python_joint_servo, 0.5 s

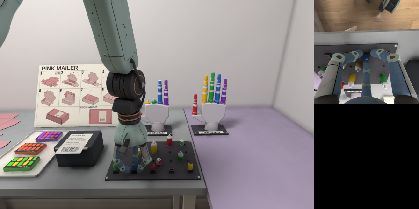R joints -3 25 132 -2 14 -83, 334 22 33, 1 0 -100, 4 100 0, 23, tips 0 -20 146, 17 10 147, -17 9 146. Torso joints 258. Base. Camera -16 -276 400, 80 48 -36, 51 -86 -3
arm.servo_j([-0.059, 0.444, 2.300, -0.029, 0.238, -1.442])
arm.gripper.move(0.023)
arm.move_thumb(0.000, -0.020, 0.146)
arm.move_index(0.017, 0.010, 0.147)
arm.move_middle(-0.017, 0.009, 0.146)
torso.move(0.258)
base.move(0.000, 0.000, 0.000)

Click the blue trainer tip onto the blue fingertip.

arm.gripper.move(0.008)
arm.move_thumb(0.000, -0.011, 0.146)
arm.move_index(0.010, 0.006, 0.146)
arm.move_middle(-0.010, 0.006, 0.146)
